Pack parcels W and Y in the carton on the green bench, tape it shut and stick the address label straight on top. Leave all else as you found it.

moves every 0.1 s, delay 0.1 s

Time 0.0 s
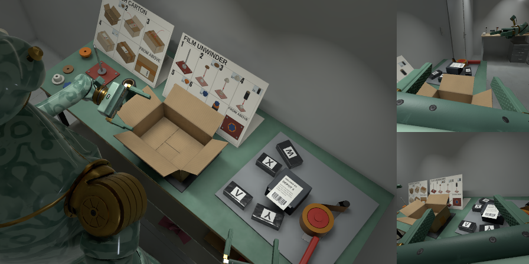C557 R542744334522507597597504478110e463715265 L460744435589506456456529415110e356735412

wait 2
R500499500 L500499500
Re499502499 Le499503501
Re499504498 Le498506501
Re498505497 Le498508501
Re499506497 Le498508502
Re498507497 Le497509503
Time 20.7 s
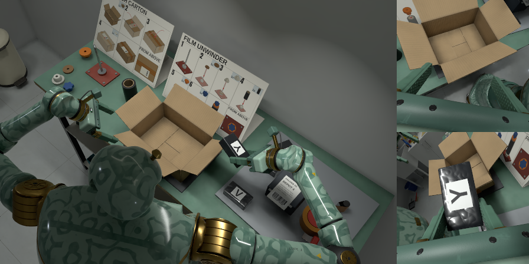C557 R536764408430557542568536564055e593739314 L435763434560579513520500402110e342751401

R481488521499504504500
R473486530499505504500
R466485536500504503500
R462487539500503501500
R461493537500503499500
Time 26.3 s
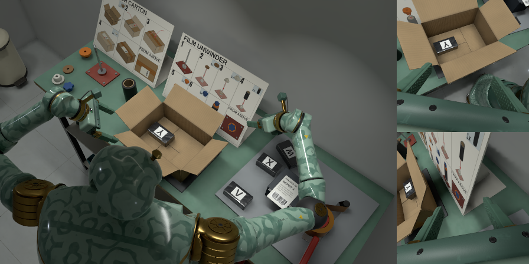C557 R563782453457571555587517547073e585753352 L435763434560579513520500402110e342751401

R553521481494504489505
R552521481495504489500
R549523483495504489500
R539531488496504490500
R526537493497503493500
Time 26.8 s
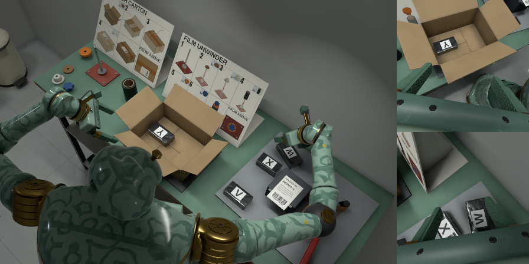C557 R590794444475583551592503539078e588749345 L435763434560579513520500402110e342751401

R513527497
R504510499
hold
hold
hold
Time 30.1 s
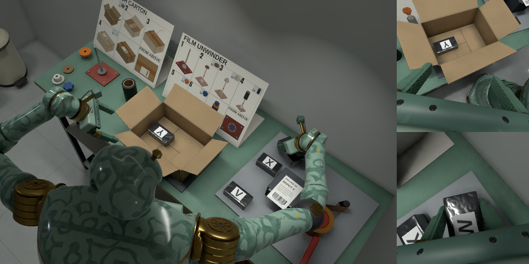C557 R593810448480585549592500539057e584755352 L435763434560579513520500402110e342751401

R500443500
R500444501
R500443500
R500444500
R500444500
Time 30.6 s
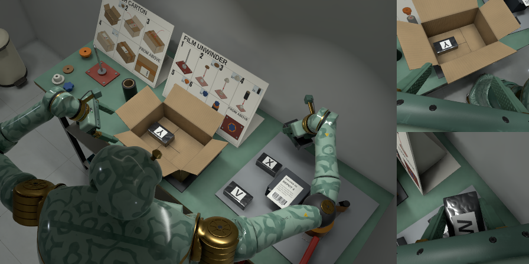C557 R592781448480585549592500539057e588743351 L435763434560579513520500402110e342751401

R500445500
R499445500
R499448500
R499467500
R500487500
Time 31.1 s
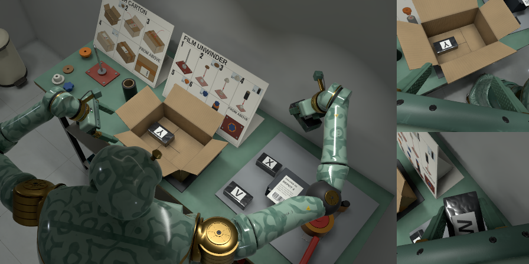C557 R592752448479585549592500539057e588730355 L435763434560579513520500402110e342751401

hold
hold
hold
hold
B501503500
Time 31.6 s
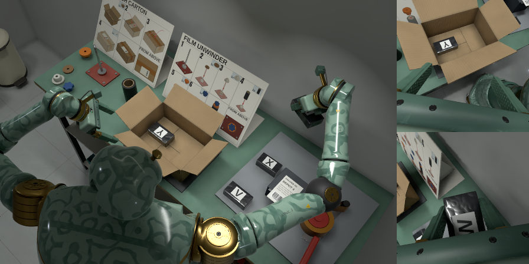C557 R592749448479585549592500539057e587729355 L435763434560579513520500402110e342751401

B503512500
B506526500
R496498501 B509539500
B512549499
B514557499
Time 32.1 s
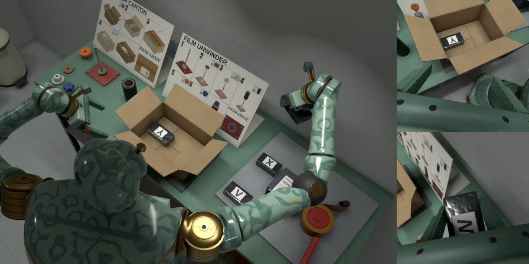C557 R581749453479585549592500539057e578729360 L424763439560579513520500402110e333751406

B514560499
B514560499
B513556499
B511547499
B509537500
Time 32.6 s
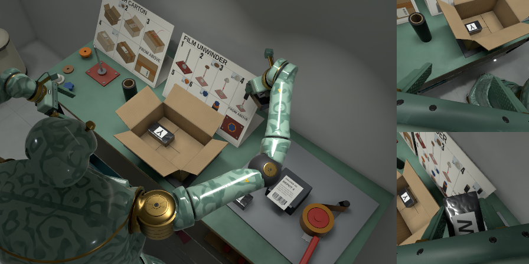C557 R553749467480585549592500539057e551729373 L396763454560579512520500402110e306751420

B506524500
hold
hold
hold
hold
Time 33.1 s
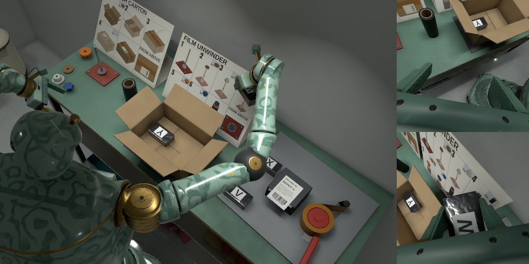C557 R547749470480585549592500539057e541729378 L389763457560579512520500402110e296751425

hold
hold
hold
hold
hold
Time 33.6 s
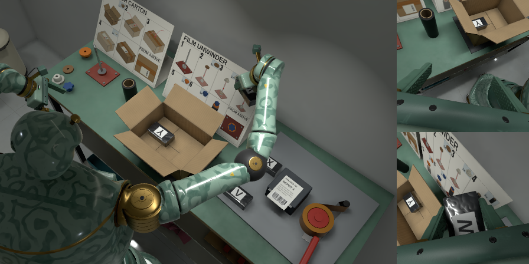C557 R547749470480585549592500539057e541729378 L389763457560579512520500402110e296751425

hold
R480509492500496500500
R462518485500492500500
R453523482500490500500
R452522482500489501500
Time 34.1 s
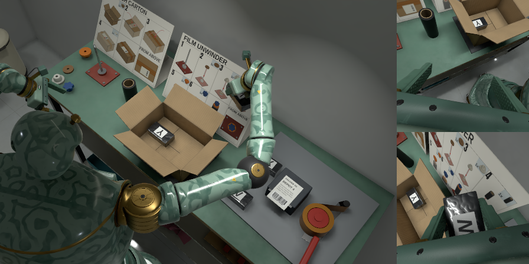C557 R536754467477585547589499545057e543732374 L389763457560579512520500402110e296751425

R452523482500489501500
R453523482500490501500
R453523481499490501500
R452523481499489501500
R452523482500489501500
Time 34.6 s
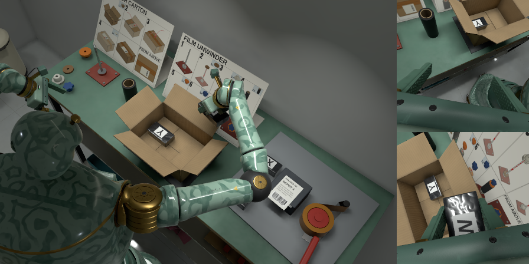C557 R511767458468585542579500561057e544738367 L389763457560579512520500402110e296751425

R453523482500490500500
R453524482500490500500
R456526483500490501500
R466535487500492501500
R479540491
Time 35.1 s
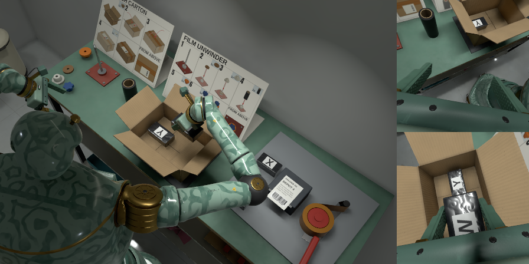C557 R486783450461585535566500575057e543746367 L389763457560579512520500402110e296751425

R490528495500498500500
R497510498
hold
hold
R502522501
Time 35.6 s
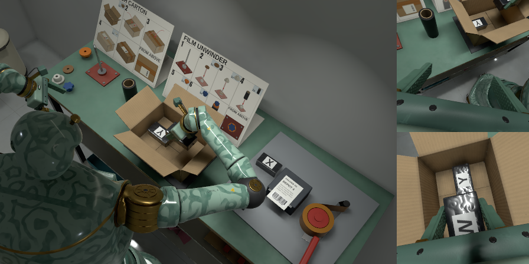C557 R484790448460585535565500576057e542749367 L389763457560579512520500402110e296751425

R503544503500501500500
R501556502
R500552500
R500542499
R500528499500500500512
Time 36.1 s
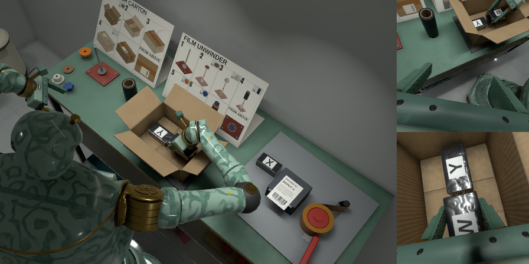C557 R484813449460585535566500575057e539757366 L389763457560579512520500402110e296751425

R500514499
hold
R500500499
hold
hold
R501477499 L516506511500502500478
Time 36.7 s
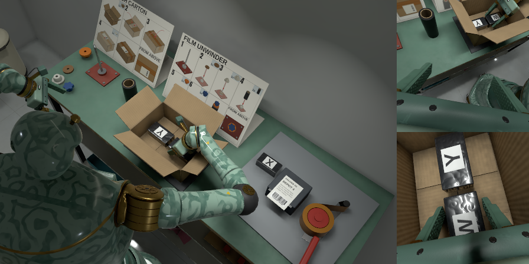C557 R484818449460585535566500575069e538760366 L389763457560579512520500402110e296751425

R502453498 L532512522500505500460
R504443499 L540515527500506500470
R503443499500500500500 L540515527500506500474
R506444498500501500500 L539515526500506500500
R514446497500503500500 L540515526500506500478
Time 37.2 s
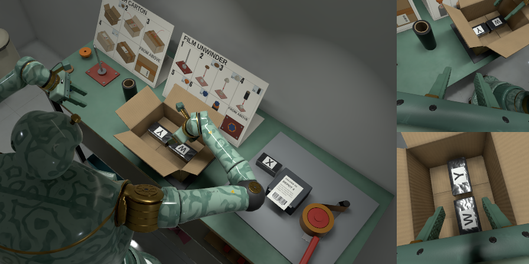C557 R486794449460585535566500575069e542752366 L406769469561579506511500401044e311755436

R528454496499506500500 L540515527501505500500
R540463494499509500497 L540515527501505500479
R547468492499512500500 L540515526501506499500
R549473489499513499500 L537513524501505499500
R548482482499514499485 L522508515501503500500
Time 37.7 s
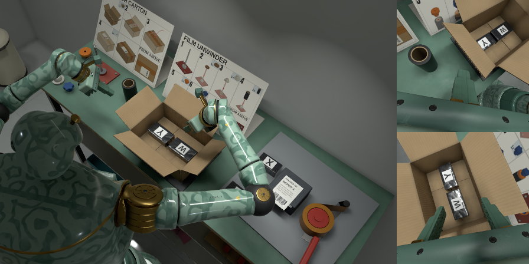C557 R504773445466585540577501564066e546740357 L427777482561579499499499400000e333757446

R547491474499515499460 L508503506
R542503466499515499500
R536513461499514499474
R532521458499514499500
R527523460500513499500
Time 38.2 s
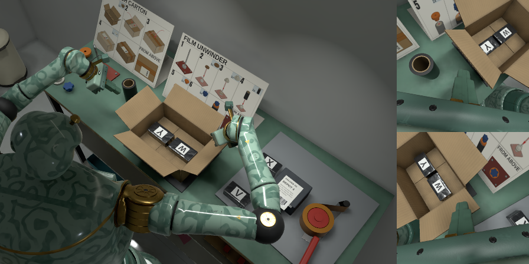C557 R528775427480586546592500539000e545723329 L431779485561579499498500400000e339756447

R516515474500508500500
hold
hold
hold
hold
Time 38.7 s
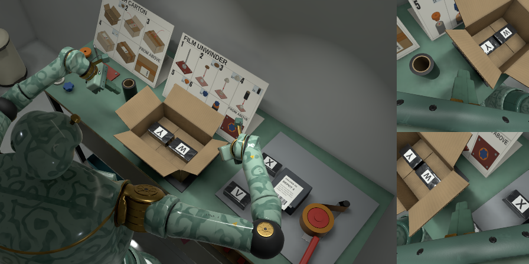C557 R532779420484586548595500532000e543718323 L431779485561579499498500400000e339756447

hold
hold
L499499500
hold
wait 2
R496516502 L505517495
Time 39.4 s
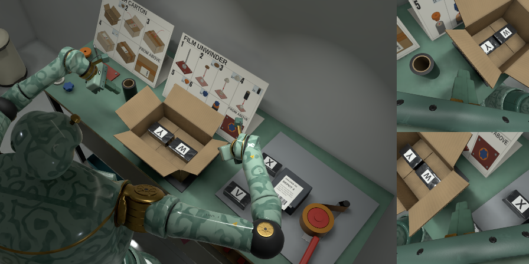C557 R532779420484586547595500533000e543718323 L431779485561579499498500400000e339756447

R491532506500501500500 L511533489500501500500
R486533510500502500500 L517534484e509524491
R484522512499503500500 L520522482500501500500
R482502513498505499500 L521500480
R480485515498508499500 L521482480
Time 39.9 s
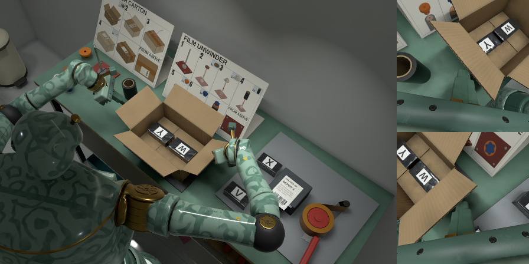C557 R527791424484587547595501530000e545724329 L437791479561579498497500400000e342764444

R478478518497510500500 L523477479
R477482520496511500500 L526481477
R475487522496512499500 L528488476
R474491522496512499500e500523543 L529496475
R474497522496512500500 L528507475
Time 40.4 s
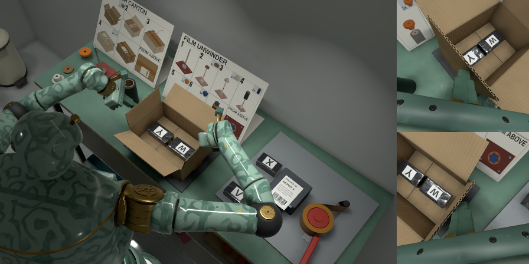C557 R516783434493590544599501513000e547734342 L450783468561579498497500400000e351761446

R474504522497512500500 L525517477
R475513520497512500500 L519525482
R477518518496512499500 L513529487
R481521514496511499500 L506530492e505519488
R485523510497510500500 L502527496
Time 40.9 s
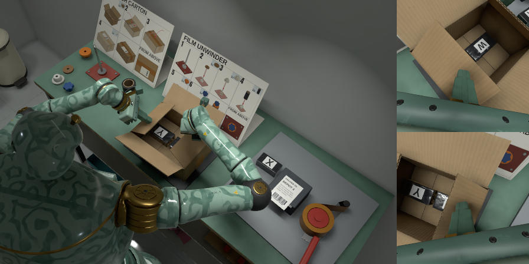C557 R503788445504593537599500488000e543746368 L462793457561579498497500400000e360769442

R490524507498509500500 L500518498
R493523505498508500540
R496514502497510501540
R498506500497512501540
R501502499497514501540
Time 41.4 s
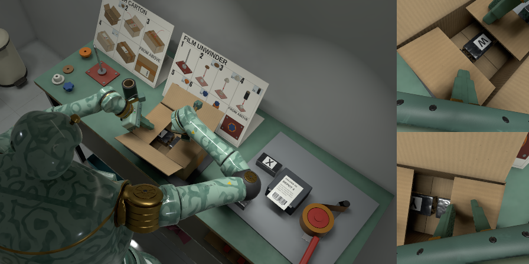C557 R499797449509594533596500473040e539751374 L462798456562579498497500400000e360771440

R502502498496515501540e497497510
R503503498496515502531e498493509
R502504499496514502500e498492510
R494505509497509501500e493491519
R483505520498504501500e486491529
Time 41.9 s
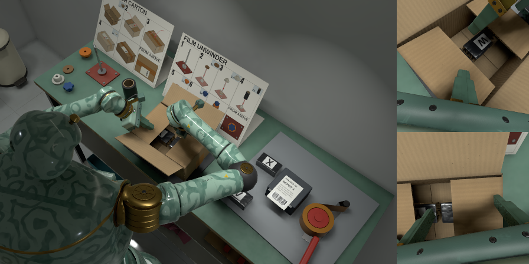C557 R499797450515596526587500450110e537748380 L462798456562579498497500400000e360771440

R475504530e481495532
R476503531e481495529 L498499500
R485501520e488496517 L491486493
R495500508e497498505 L484470484500500500500
R499500501 L481464475500503500500
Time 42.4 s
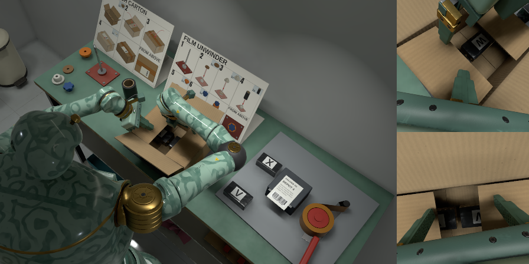C557 R490798462515596523585499447110e529744395 L460794454561579498497500400000e357769442

L481467470500507500500
L482476467500512501500
L484485465500516501500
L486491465500518501500
L487494466500518501500
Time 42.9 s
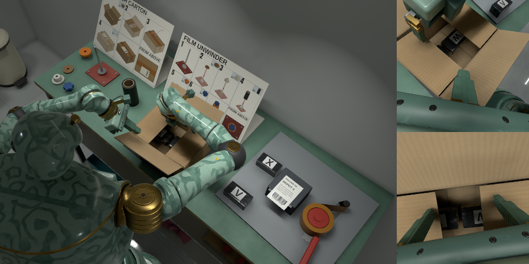C557 R490798462515596523585500447110e529744395 L452782439560579489482501402000e351765444

L487495466500518502500
L486495466500517502500
L486494466499517501500e500498500
L487495469499517501500e501499500
L492497480500511501500
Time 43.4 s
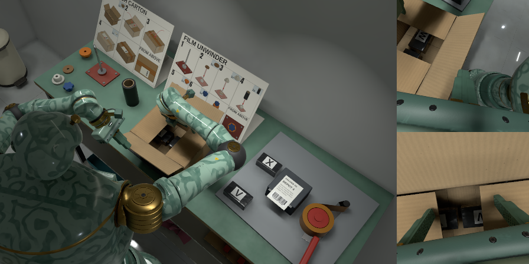C557 R490798462515596523585500447110e529744395 L444779422552581472453501412000e349763445

L497498493
hold
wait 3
L500500500
L500501501
hold
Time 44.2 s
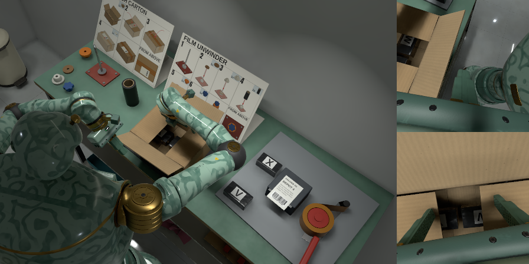C557 R490798462515596523585500447110e529744394 L442778417549581467444500417000e350762446

L500500500
hold
hold
L505517501500498500500
L511533502500495500500
L515530508500494499500
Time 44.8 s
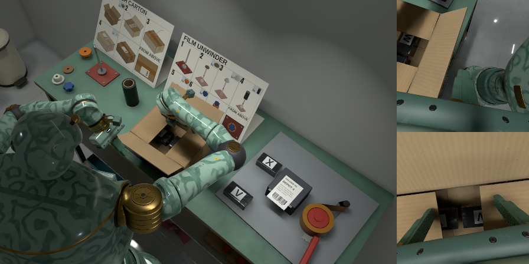C557 R490798462515596523585500447110e529744394 L444783417549581468446500416000e350764445

L517514515500494499500
L518497520500493498500
L519484524500492498500
L523483531500490497500
L525488535499489497500e516497501
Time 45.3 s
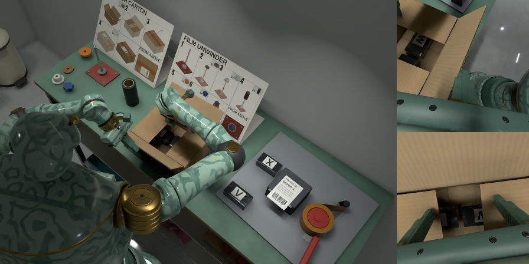C557 R489797462515596524585500447110e529744395 L452783425555579474456501410000e354766444

L525497536499489497500e516501499
L525501533499489497500e516503497
L522509529499488496500
R502498501500499500486 L519519526499487496500
R505483505501496500500 L513527519499486496500
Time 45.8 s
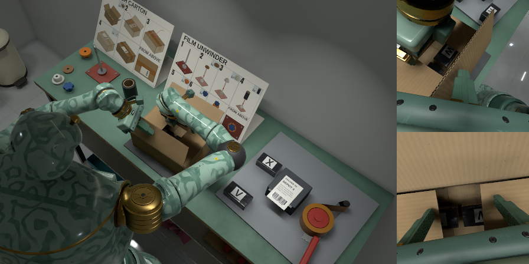C557 R489798462514596523585500448110e529744395 L465784441564575483475500403000e362766443

R508467510502492500470 L508532512499485496500
R510465514503487500500 L503528505500490497500
R510473515504483500475 L500519500
R512479515505482500500 L498510498499499501500
R514481516505482500483
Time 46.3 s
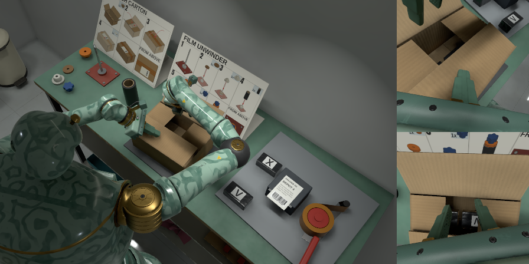C557 R495783469508595532595502470044e532737392 L469795446570571494491501400000e362776437

R517484516505481499500 L498503498
R520488515505481499491
R526493515505481500500
R531497514505482500492
R534499514505481500500
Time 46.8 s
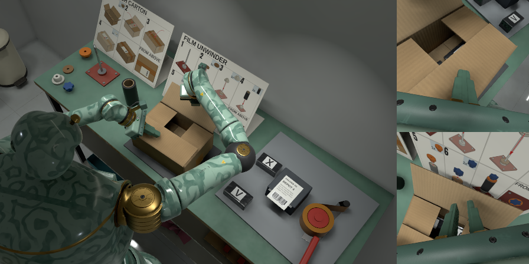C557 R505778476498592539600502501009e535736389 L469795446570571494491500400000e362776437

R535499514505481500491
R535499514505481500500
R532499513505483500500
R520500508504489499500
hold
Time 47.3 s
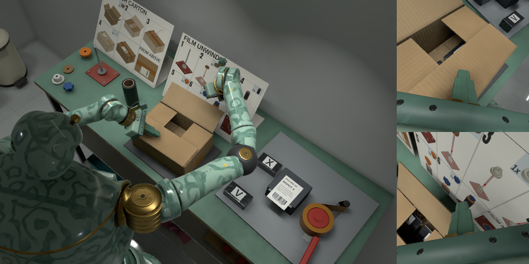C557 R523778483484588544594501533000e536736387 L469795446570571494491500400000e362776437

R500499500
R499499500500500500500
hold
hold
hold
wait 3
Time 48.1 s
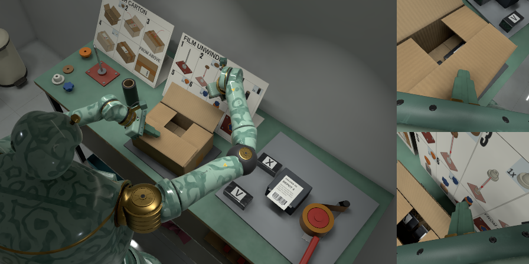C557 R523778483484588544594500534000e536737387 L469795446570571494491500400000e362776437

hold
R500519501 L498503498
R501536501
R498537497
R493522491500499500500
R489499484
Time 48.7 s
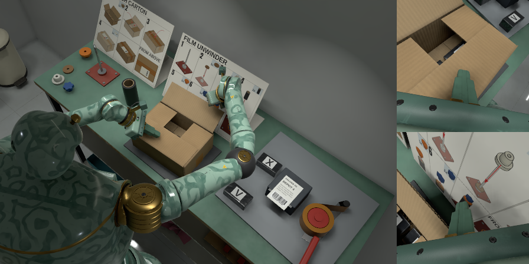C557 R523790483483588544594500535000e535742387 L469796446570571494491500400000e362776437

R486481480500498500500
R482474476500498500500
R480476474500498500500
R479483472500498501500 L499502499
R477489470501498501500
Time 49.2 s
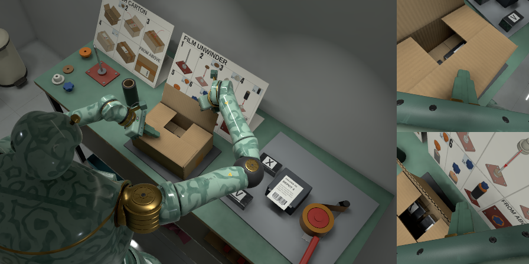C557 R513781470482588544593500538000e541738376 L469796445570572494491500400000e362776437

R476497468500497501500
R476504468500497501500
R479514472500497501500
R482522476501496501500
R488529482500496501500
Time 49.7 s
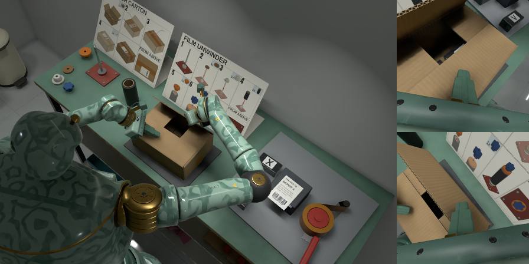C557 R502783456479587545591500542000e544739367 L469796446570572494491500400000e362776437

R493533489500496500500 L501501499500500500527
R498528495 L513498497500500499500
R501519499 L527496496500499497540
R502510501 L537496496500498495530
L537499497500498494518
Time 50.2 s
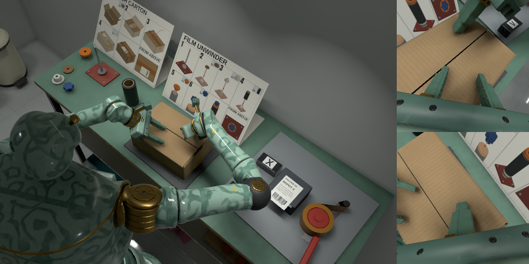C557 R499795452477586545589500546000e544743363 L478794444573569495493500400057e369776435

L530503497499499495500
R502503501 L521506498500499496500e516507488
L511506499
L503504500
hold
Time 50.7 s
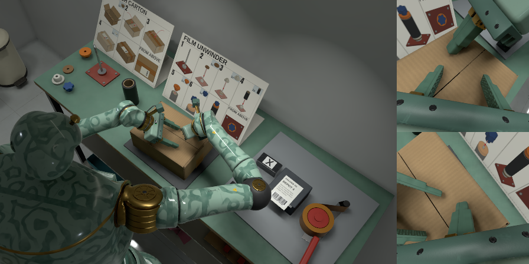C557 R499795452477586545589500546000e544743363 L487795443577564496494500400070e376777431

hold
Re499505501
Re497514499
Re495521498
Re494525497
Re492527499
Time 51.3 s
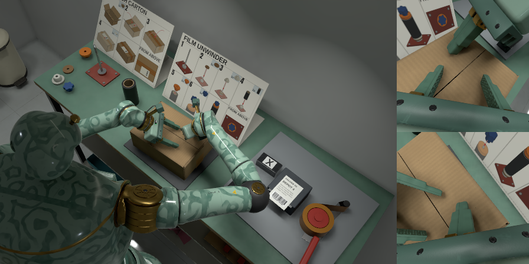C557 R499795452477586545589500546000e544747362 L487795443577564496494500400070e376777431

R501502502e490529499
Re488530500
Re486531501
Re483533502
Re481533502
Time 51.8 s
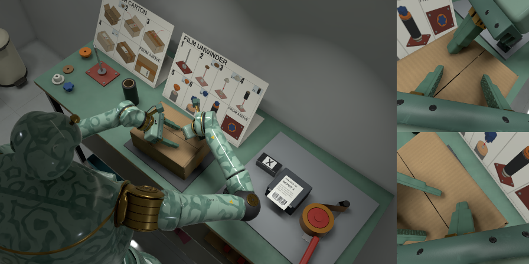C557 R500795452477587545589500546000e539762362 L487795443577564496494500400070e376778431

Re479532504
Re478530505
hold
Re492508502
hold
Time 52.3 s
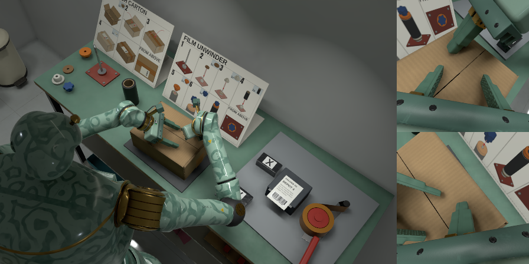C557 R500795452478587545589499546000e529776363 L487795443577564496494500400070e376778431

hold
hold
R501479499e512484504
R505460494e519473503
R515465482504506500500
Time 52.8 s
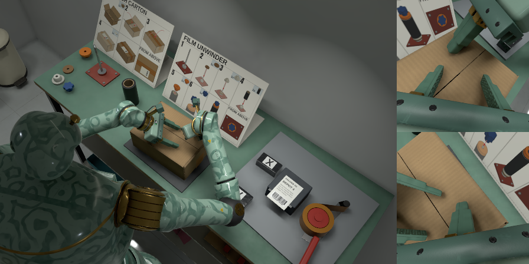C557 R500792452478587545589500546000e531774364 L487795443577564496494500400070e376778431

R525483471508512500500
R531500464510515500500e503508439 L500502498500500501500
R533509464510516500500e492515435
R534514464510517500500e479521434
R535514463510518499500e468524436
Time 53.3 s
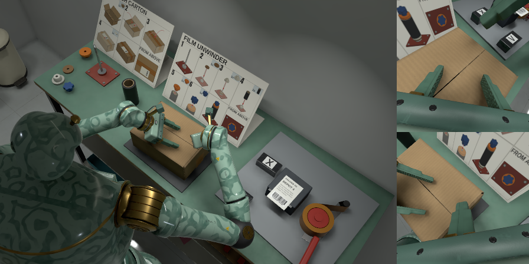C557 R512785437488580559596495527000e534773342 L488795443577564496494500400070e376778431

R536513460510518499500e458525440
R538513459510517499510e450524446 L499503500
R539513458509517499507e445521452
R539512457509517499500
R539511456509516498500
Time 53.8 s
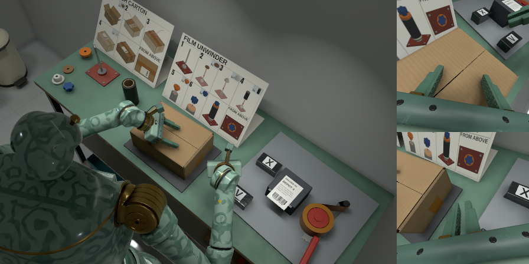C557 R530791417508567574600492496008e511785312 L488795443577564496494500400070e376778431

R539510456508515498506
R539509455508515499500
R539508455508514500510
R538507455507513499500
R538505455506511499507e478501494
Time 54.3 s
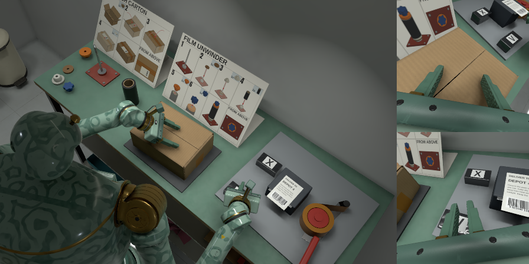C557 R550795393529555578595494469016e487788300 L487795443577564496494500400070e376778431

R537503455506510499500
R537502456506509500509
R537500455504508500500
R536498455503506499509
R535497456503505499500
